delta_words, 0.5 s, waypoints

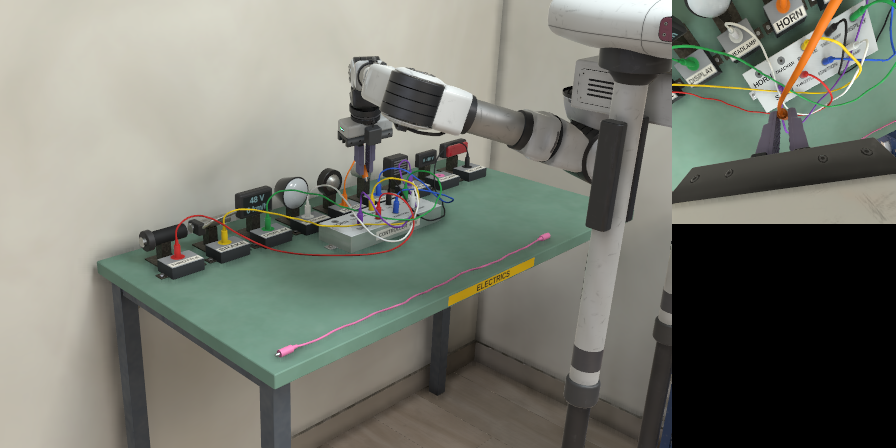R 69 542 1718, 1 98 20, 89 -10 44, 12. Base. Camera 732, 0 37 93, 100 -1 0

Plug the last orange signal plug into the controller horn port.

R left 59 down 58 away 36 tipaway 20 cw 5 tipleft 16 close 12 B500500500
